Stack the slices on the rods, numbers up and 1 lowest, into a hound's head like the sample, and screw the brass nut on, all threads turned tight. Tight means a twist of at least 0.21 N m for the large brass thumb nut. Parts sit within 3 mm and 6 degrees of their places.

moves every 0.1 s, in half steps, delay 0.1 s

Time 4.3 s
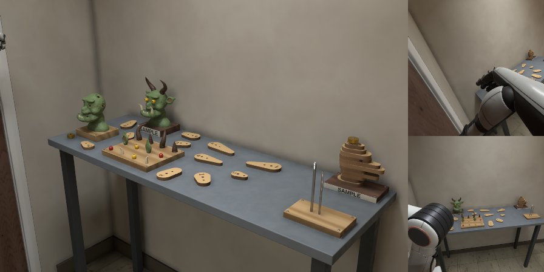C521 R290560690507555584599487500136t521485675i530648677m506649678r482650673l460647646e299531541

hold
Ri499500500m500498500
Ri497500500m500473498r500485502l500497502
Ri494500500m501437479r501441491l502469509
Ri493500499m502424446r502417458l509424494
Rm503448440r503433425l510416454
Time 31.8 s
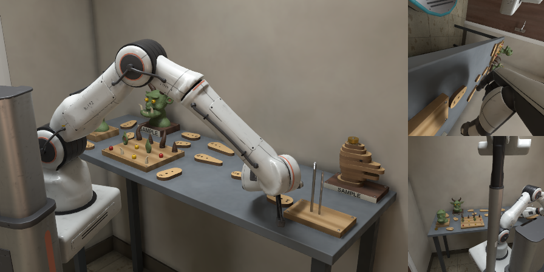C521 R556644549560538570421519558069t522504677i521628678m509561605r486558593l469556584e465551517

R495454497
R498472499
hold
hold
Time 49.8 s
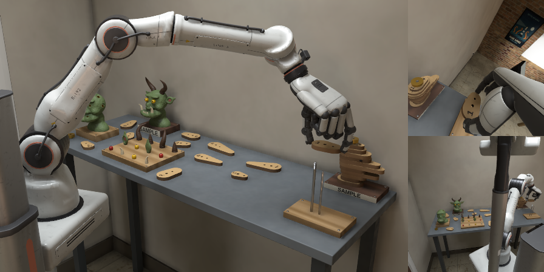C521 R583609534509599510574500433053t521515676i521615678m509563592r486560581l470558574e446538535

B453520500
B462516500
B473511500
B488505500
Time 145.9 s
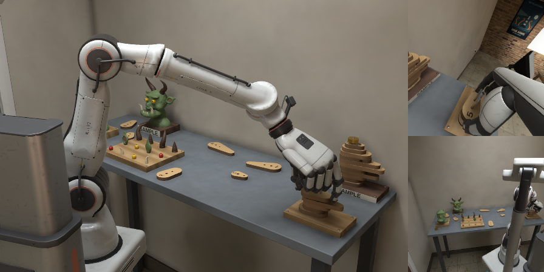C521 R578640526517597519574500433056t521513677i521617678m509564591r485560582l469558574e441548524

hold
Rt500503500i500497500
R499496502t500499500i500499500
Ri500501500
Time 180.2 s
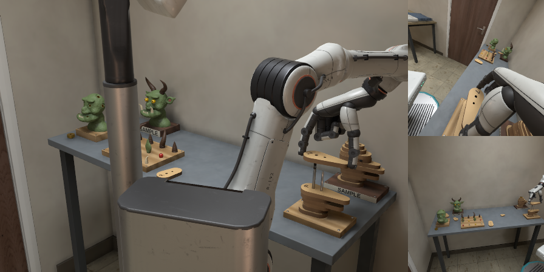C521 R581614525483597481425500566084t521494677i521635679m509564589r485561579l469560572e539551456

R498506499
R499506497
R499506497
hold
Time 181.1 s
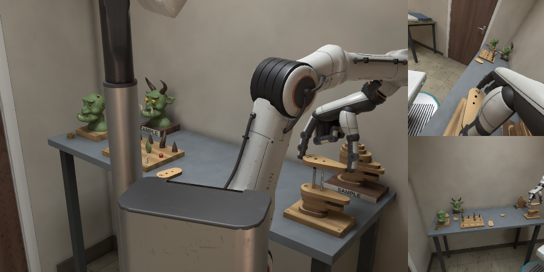C521 R581617525483597480425500566084t521494677i521635679m509564589r485561579l469560572e539551456

R498524499
R498530499
R500536500
R498542499
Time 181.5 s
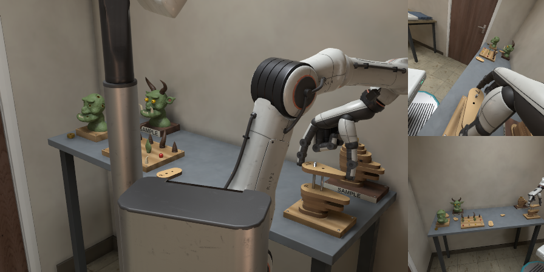C521 R581624525483597480425500566084t521494677i521635679m509564589r485561579l469560572e539552456

R499544497
R499538497
R498528499
R498518499
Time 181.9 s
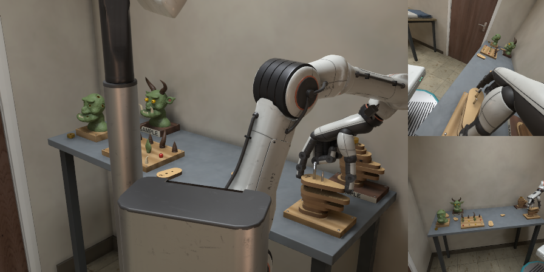C521 R581632525483596480425500566084t521494677i521635679m509564589r485561579l469560572e540552457

R498510499
R499504497
Rt501512502
hold
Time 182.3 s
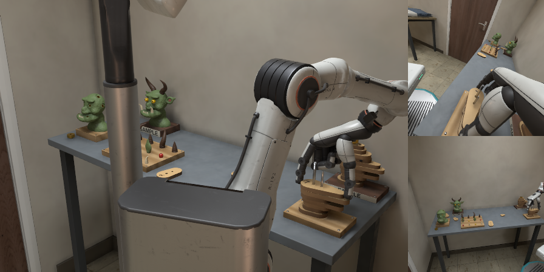C521 R581635525483597480425500566084t521494677i521635679m509564589r485561579l469560572e540552457

hold
Rt501506501i500494501
R498496499t499500500i500499500
Rt500499500i500501500
R500496500t500499500i500502500
R509492508t500498500i500502500
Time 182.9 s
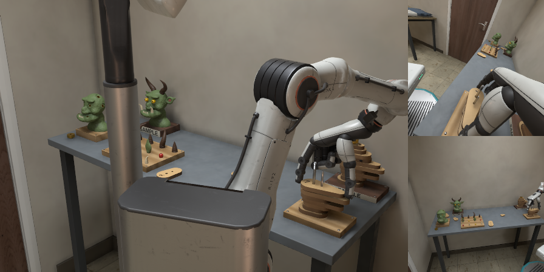C521 R581635525483597480425500566087t521492676i521637678m509564589r485561579l469560572e540552457

R516484519t500497500i500502500
R527480528t500493499i500509499m500499506r500498505l501498505
R531480536499502502500i500509498m500498510l500498504
R534474538495508504500i500507498m500498510r500498509l501497508
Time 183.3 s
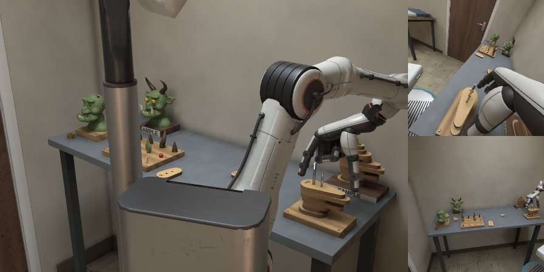C521 R586631531482596480426500567097t521485675i521645677m509562595r485559583l469558576e546555462

R534468538489518509500m500500508r500498507l500499505
R530470533483530517500m500500506r500500505l500500504
R523478526476538525500r500500503l501500502
R516484519475540529500m500500502r500500503l501500502
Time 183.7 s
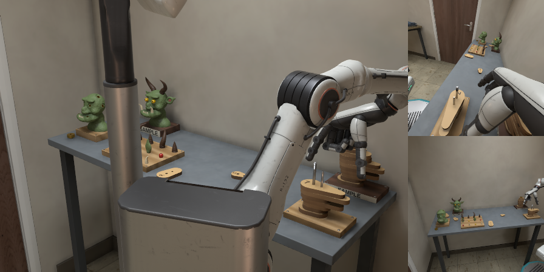C521 R592624538466590473440501580099t521484675i521648676m509561605r486558591l469557581e556562469

R513486516478542531500l501500502
R511486512483544532500r500499502l501500502
R509486511484546530500
R506486509488548528500l501499501
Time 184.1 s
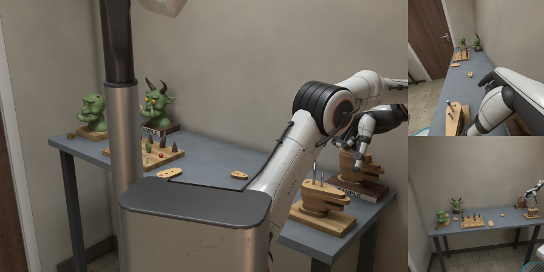C521 R593621541440576475464503593099t521484675i521648676m509562605r486557593l470556584e562566470

R504488508492548526500
R502486508495550521500
R500486507496554517500
R494482505499556509500
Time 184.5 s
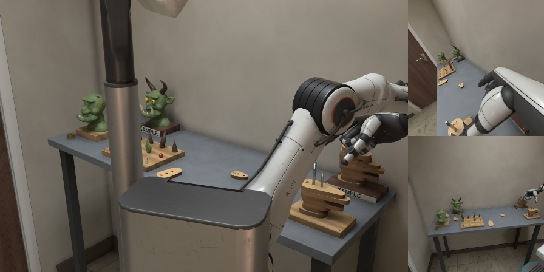C521 R594617545420561499504507600099t521484675i521648676m509562605r486557594l470556584e558561462

R491482506499558502500
R491482506496560499500
R491482506496560499500
R488482506497558498500
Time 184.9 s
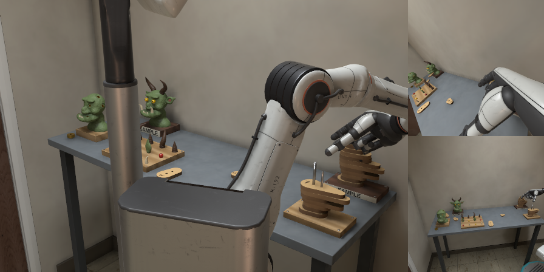C521 R593614549424559527540510591099t521484675i521648676m509562605r486557594l470555584e545553454

R485484507497558498500
R485484507497558501500
R487484508497558501500
R487486508496554499500
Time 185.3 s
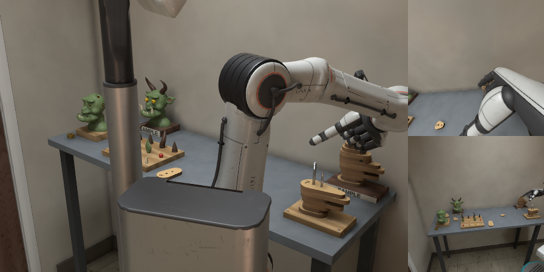C521 R592610553444559558577513562099t521484675i521648676m509562605r486557594l470555584e518547440

R485488507497552501500
R488488506497544501500
R490490508497538501500
R491492506498532499500
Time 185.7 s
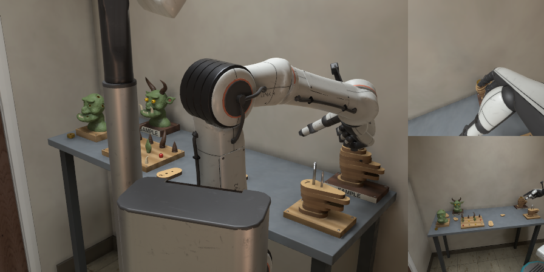C521 R590608556465559572593515533099t521484675i521648676m509562605r486557594l470555584e505547430

R492492504500526500500
R494492505500522500500
R494494505499518502500
R495496504499518502500
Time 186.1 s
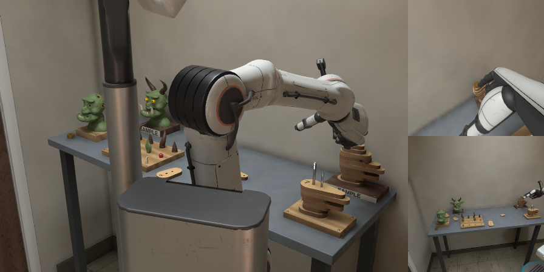C521 R590606557477559577597515518099t521484675i521648676m509562605r486557594l470555584e503548425

R495496504499516502500
R495496504499516502500
R497494505500516500500
R495494507500516500500
